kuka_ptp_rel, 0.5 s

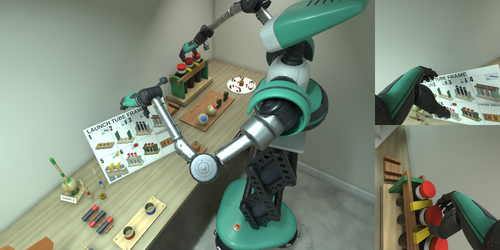R joints -50 146 -4 78 -146 -17 -99, 589 -438 249, 16 -24 -96, 88 48 3, 49, tips 16 15 124, 21 80 125, 4 79 126, -12 73 122, -27 74 109. L joints 52 47 -37 101 52 -68 27, 582 197 352, 19 -15 -97, -96 19 -21, 93, tips 15 7 124, 21 -100 125, 4 -101 125, -12 -101 122, -28 -101 104. Torso joints 434. Base. Camera 34 875 1057, 30 -65 -70, -93 -36 -6

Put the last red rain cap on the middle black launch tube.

R: PTP_REL {A1 -0.03, A2 -0.22, A3 0.20, A4 0.32, A5 -0.01, A6 0.38, A7 -0.27}
R: GRIP(34.1)
L: PTP_REL {A1 -0.01, A2 0.01, A3 0.01, A4 -0.06, A5 0.04, A6 0.04, A7 -0.05}
